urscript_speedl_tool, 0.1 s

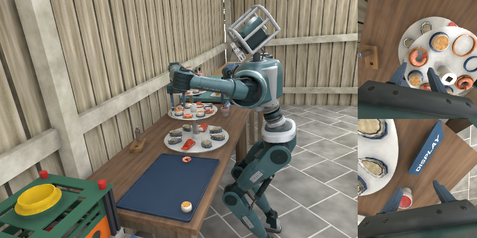R 301 577 1850, -1 100 -1, 92 2 39, 78. L -47 446 1445, 0 100 1, 99 1 -13, 54. Base. Camera 1446, -4 35 94, 99 10 0

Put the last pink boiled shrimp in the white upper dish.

speedl(in_tool([0.000, 0.000, 0.000, 0.00, 0.00, 0.00]), a=5) # right
rq_move(74) # right
speedl(in_tool([-0.212, 0.038, -0.075, 0.01, 0.00, -0.15]), a=5) # left
rq_move(117) # left
set_base([0.000, 0.000, 0.00])
